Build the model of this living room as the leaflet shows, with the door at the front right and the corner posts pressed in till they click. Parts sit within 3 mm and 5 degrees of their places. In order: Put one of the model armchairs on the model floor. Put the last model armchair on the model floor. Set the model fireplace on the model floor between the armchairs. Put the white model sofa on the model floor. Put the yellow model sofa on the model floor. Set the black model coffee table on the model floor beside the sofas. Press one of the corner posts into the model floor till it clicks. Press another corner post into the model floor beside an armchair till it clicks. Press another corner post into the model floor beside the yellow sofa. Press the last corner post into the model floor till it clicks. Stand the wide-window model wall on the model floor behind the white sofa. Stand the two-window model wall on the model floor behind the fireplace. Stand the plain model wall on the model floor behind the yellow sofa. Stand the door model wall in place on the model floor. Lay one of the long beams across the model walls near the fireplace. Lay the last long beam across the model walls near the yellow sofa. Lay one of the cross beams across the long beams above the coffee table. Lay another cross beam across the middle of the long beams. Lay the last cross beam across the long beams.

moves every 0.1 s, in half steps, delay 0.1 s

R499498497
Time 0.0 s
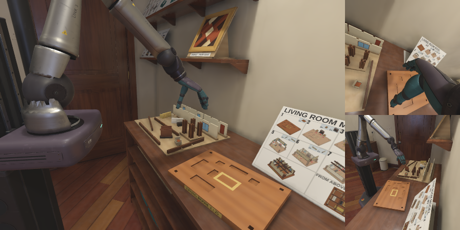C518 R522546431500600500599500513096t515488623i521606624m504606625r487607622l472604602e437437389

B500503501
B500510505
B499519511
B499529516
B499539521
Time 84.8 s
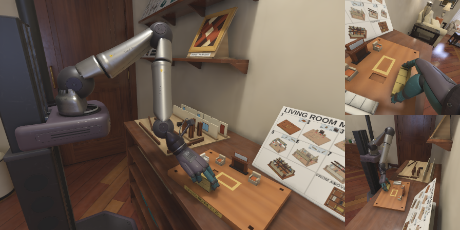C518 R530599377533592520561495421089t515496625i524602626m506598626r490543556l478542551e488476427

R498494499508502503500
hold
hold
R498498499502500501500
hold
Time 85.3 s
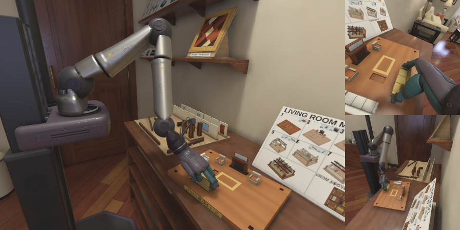C518 R530598377532592523560499420089t515496625i524602626m506598626r490543556l478542551e487474424

hold
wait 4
R499500502498498499500
R499502502496498499500
R497506500e502516520
R498508499
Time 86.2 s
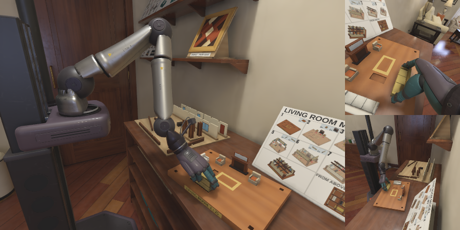C518 R530598378532592522561498421089t515496625i524602626m506598626r490543556l478542551e487474424

R498508499
R498508499
hold
hold
hold
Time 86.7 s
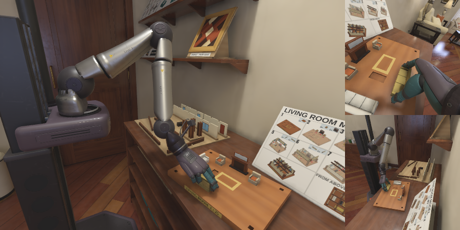C518 R530600378532592521561497421089t515495625i524601626m506598626r490543556l478542551e488476426

R498502499t500507501m500492500
Rt500502500i500499500m500497500
Rt500499500i500501500m500501500
R500500500t500498500i500502499m500503500
R497490500
R500474500t500503500m500500499r500497510l501497509
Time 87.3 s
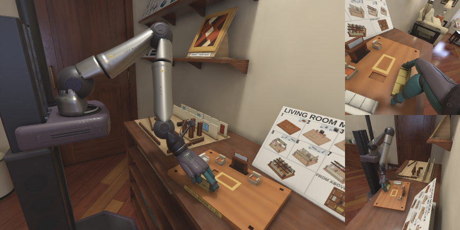C518 R530600377532592521561497421094t515491624i524601626m506599626r490543556l478542551e488477426

R498444503t500509502i500499500m500496499r500497509l501498507
R498418509500498500500t500513503i500497501m500493500r500499504l500499503
R497398523499494502500t500514502i500498500m500493500r500500497l500500498
R496392540498488503500t500511501i500498500m500495500r500500497l501500498
R493398563496482505500m500497500r500500497l501501498
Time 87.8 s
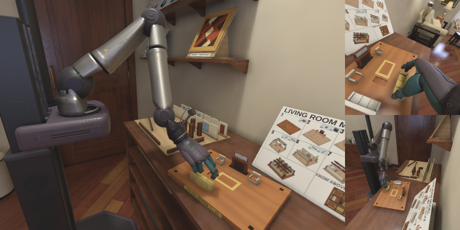C518 R530587380531593521562497422073t515506627i523596627m506593625r490540561l479539556e481466425

R494420569498480503500t500495497i500497498m500495500r500500505l500500504
R495452552t500497498i500494499m500495500
Rt500499498i500494499m500495500
Rt500497500i500501500m500498500
Rt500505500i500498500m500495500r500500499l500500499
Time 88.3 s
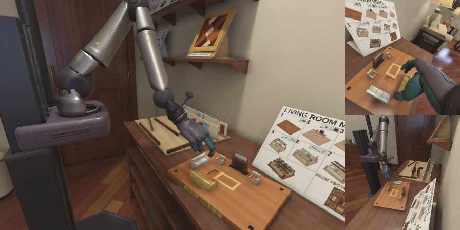C518 R529575389527594523569497428066t515507625i523590626m506587625r490540565l479539559e466452427

Rt500502500i500497500m500498500r500500501l501500500
Rt500501500i500497500r500500501
Rt500500499i500497500l500500501
Rt500499500i500501500
R497498510500496500500t500505500i500499500m500497500r500500499l500500499
R496498528499492502500t500501500i501498500m500501500r499500500l501500500
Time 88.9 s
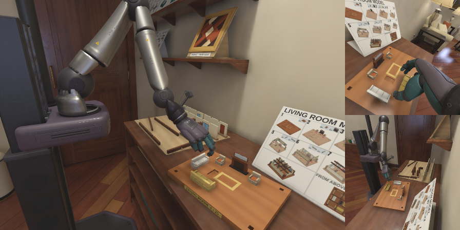C518 R529575390527593523570497428062t515508625i523587626m506584625r490540566l479539560e466452427

R494498559498484503500t500504500i500499500m500499500r500500499
R494496589493478505500t500499500i500498500m500502500r500500501l500500501
R493496616492470507500r500501500
R490494632492466507500r499500500
R490496642492462507500r500500499
